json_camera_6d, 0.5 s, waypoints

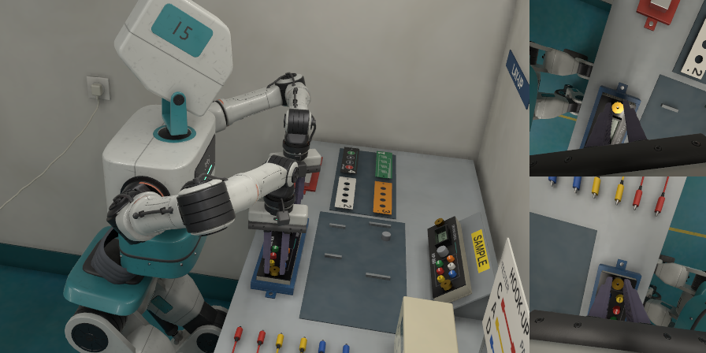R 24 212 1447, -4 87 50, -100 -7 4, 24. L 70 86 1665, -5 86 50, 95 -11 29, 23. Base. Camera 955, 5 -87 -50
{"right": {"position": [0.024, 0.212, 1.447], "rotation": [-0.072, 0.496, -0.865, -0.996, -0.074, 0.041], "gripper": 0.024}, "left": {"position": [0.070, 0.086, 1.665], "rotation": [-0.304, -0.494, 0.815, 0.951, -0.113, 0.286], "gripper": 0.023}, "base": [0.000, 0.000, 0.000]}

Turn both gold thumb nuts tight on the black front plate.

{"right": {"position": [0.024, 0.210, 1.445], "rotation": [0.515, 0.444, -0.733, -0.856, 0.221, -0.467], "gripper": 0.028}, "left": {"position": [0.070, 0.085, 1.664], "rotation": [-0.799, -0.334, 0.500, 0.600, -0.376, 0.706], "gripper": 0.031}, "base": [0.000, 0.000, 0.000]}
